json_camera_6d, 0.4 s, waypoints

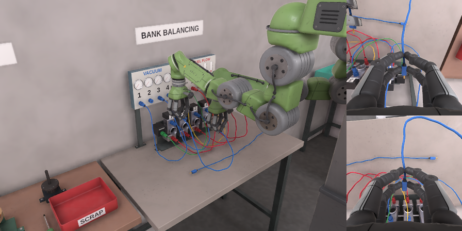R 212 61 1271, 3 90 44, -83 27 -49, 0, tips 18 -6 147, 18 9 148, -18 12 146, -18 -11 146. L 27 0 1227, 2 90 43, -78 28 -56, 0, tips 18 6 148, 18 -9 148, -18 -11 146, -18 11 146. Base. Camera 1590, -3 -90 -43
{"right": {"position": [0.212, 0.061, 1.271], "rotation": [0.562, 0.347, -0.751, -0.827, 0.269, -0.494], "gripper": 0.000, "thumb": [0.018, -0.006, 0.147], "index": [0.018, 0.009, 0.148], "middle": [-0.018, 0.012, 0.146], "ring": [-0.018, -0.011, 0.146]}, "left": {"position": [0.027, 0.000, 1.227], "rotation": [0.624, 0.326, -0.710, -0.781, 0.285, -0.556], "gripper": 0.000, "thumb": [0.018, 0.006, 0.148], "index": [0.018, -0.009, 0.148], "middle": [-0.018, -0.011, 0.146], "ring": [-0.018, 0.011, 0.146]}, "base": [0.000, 0.000, 0.000]}

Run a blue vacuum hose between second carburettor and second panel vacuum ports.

{"right": {"position": [0.204, 0.059, 1.273], "rotation": [0.618, 0.326, -0.715, -0.786, 0.293, -0.545], "gripper": 0.000, "thumb": [0.018, 0.024, 0.128], "index": [0.018, -0.032, 0.119], "middle": [-0.018, -0.027, 0.121], "ring": [-0.018, 0.026, 0.121]}, "left": {"position": [0.024, -0.004, 1.232], "rotation": [0.575, 0.342, -0.743, -0.818, 0.265, -0.511], "gripper": 0.000, "thumb": [0.018, -0.024, 0.127], "index": [0.018, 0.032, 0.118], "middle": [-0.018, 0.026, 0.121], "ring": [-0.018, -0.026, 0.122]}, "base": [0.000, 0.000, 0.000]}
